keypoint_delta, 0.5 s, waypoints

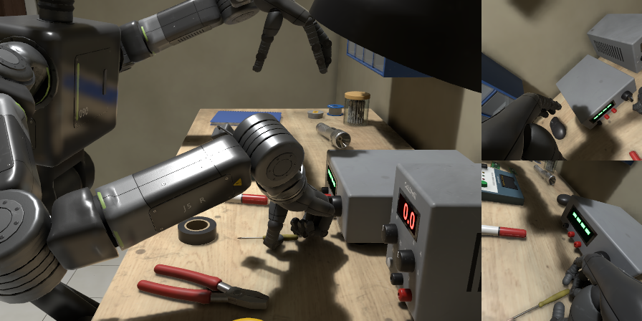R 72 360 641, -13 98 14, 73 0 68, 16, tips 17 25 106, 17 69 108, 6 43 74, -10 40 66, -22 39 60. L 88 111 833, 0 100 0, -99 0 15, 96, tips 15 12 123, 21 -106 124, 4 -106 125, -13 -107 122, -28 -104 102. Camera 1178, 0 33 94, 100 1 0

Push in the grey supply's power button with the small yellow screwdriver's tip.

R500502501497500496503500502t500500500i499500499m500500500r500500500l500500500 L500500500500500500500500500
